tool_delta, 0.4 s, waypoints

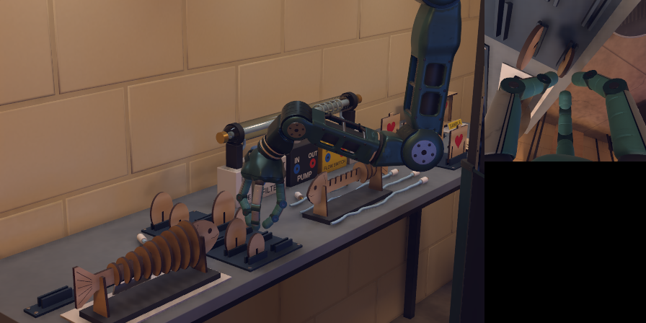R 33 613 1594, -11 99 -13, 75 0 -66, 22, tips 0 -20 153, 16 9 152, -16 9 152. Base. Camera 711, 0 29 96, 100 0 0

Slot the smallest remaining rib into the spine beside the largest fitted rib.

R502500515501499500501t500500500i500500500m500500500 B500500500
